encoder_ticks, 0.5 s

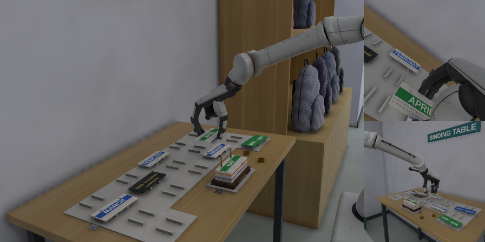R joints 11 3 109 2 36 -26, 642 -72 115, 2 0 -100, 100 -4 2, 54, tips 21 28 177, 34 103 178, 9 103 177, -14 58 80, -31 59 73. Torso joints 376. Base. Camera 137 1026 542, 47 -83 -30, -88 -48 -5
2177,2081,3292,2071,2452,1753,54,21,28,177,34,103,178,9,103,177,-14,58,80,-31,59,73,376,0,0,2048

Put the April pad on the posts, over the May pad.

2073,1903,3473,1953,2448,1936,40,22,35,176,33,98,177,9,101,177,-14,62,79,-31,60,72,376,0,0,2048
